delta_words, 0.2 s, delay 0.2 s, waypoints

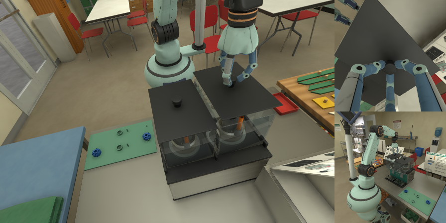R 149 296 408, 0 100 0, 40 0 -91, 25, tips 0 -21 146, 17 10 146, -17 10 146. Base. Camera 1418, -10 70 70, 99 15 0

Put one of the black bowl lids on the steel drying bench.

R right 48 up 32 away 26 tipaway 0 close 15t500514493i482490490m518490490 B500500500
